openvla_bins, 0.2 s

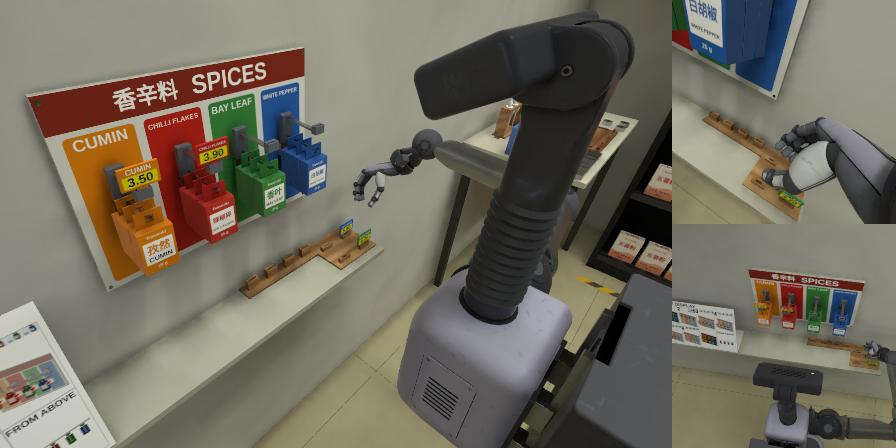R 71 -61 985, -34 92 20, -74 -40 54, 28, tips 13 19 105, 18 59 105, 4 59 105, -10 60 102. Base. Camera 1522, 4 -81 -58

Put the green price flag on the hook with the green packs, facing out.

139 140 163 128 128 128 87 128 128 128 128 128 128 128 128 128 128 128 128 128 128 128
